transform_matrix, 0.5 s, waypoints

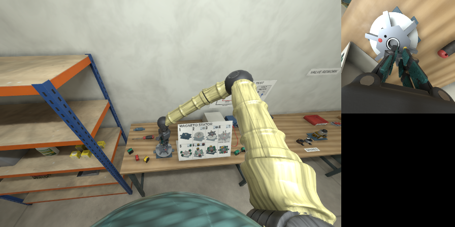R 669 -81 87, 0 0 -100, 91 42 0, 15. Base. Camera 133 -18 877, 73 -15 -66, -21 -98 0
matrix: -0.420 0.908 0.001 0.669 0.908 0.420 0.002 -0.081 0.001 0.002 -1.000 0.087; gripper: 0.015
base: 0.000 0.000 0.000

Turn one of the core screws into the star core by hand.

matrix: -0.991 0.131 0.000 0.675 0.131 0.991 -0.002 -0.072 -0.001 -0.002 -1.000 0.087
